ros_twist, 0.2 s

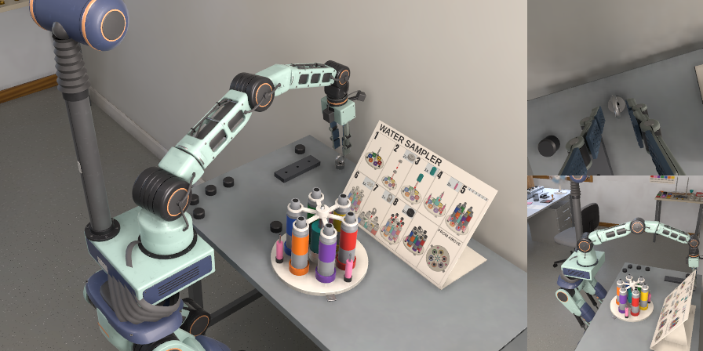R 752 99 89, 18 -1 -98, -5 -100 0, 36. Base. Camera -561 -1100 1264, 51 62 -59, 77 -64 0

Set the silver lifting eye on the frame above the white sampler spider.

twist: {linear: {x: -0.004, y: 0.003, z: -0.087}, angular: {x: 0.00, y: 0.00, z: 0.00}}
gripper: {position: 0.036}
cmd_vel: {linear: {x: 0.000, y: 0.000}, angular: {z: 0.00}}
